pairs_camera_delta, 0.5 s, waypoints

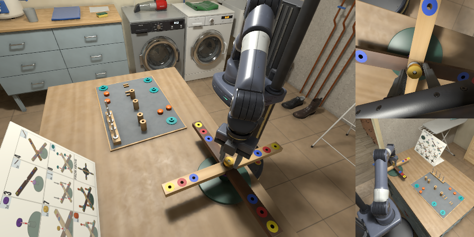R 166 134 636, -2 74 68, 80 42 -44, 39. Base. Camera 636, 2 -74 -67

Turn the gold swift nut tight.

position x=-1 y=+0 z=+0 rotation rx=+0.2 ry=-2.4 rz=-2.2 grip=-39 | base forward=+0 left=+0 turn_left=+0.0
